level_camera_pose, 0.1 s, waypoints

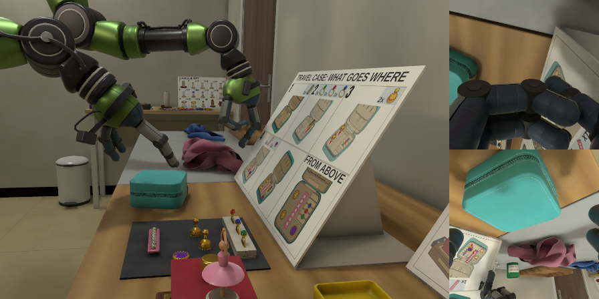R -149 142 633, 25 81 53, -89 -2 45, 114, tips 0 -66 146, 12 65 147, -12 65 147. L 20 133 796, -18 96 -23, 95 23 21, 0, tips 0 28 145, 12 22 98, -12 22 97. Base. Camera 1040, 1 20 98, 100 -3 0
R463535408525581553411498545114t500500500i500500500m500500500 L505533449482596477595523521000t500500500i500500500m500500500 B500500500

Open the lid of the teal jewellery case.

R458534411551575542437499578114t500499500i500501500 L505533449482595476595523522001t500498501m500500501
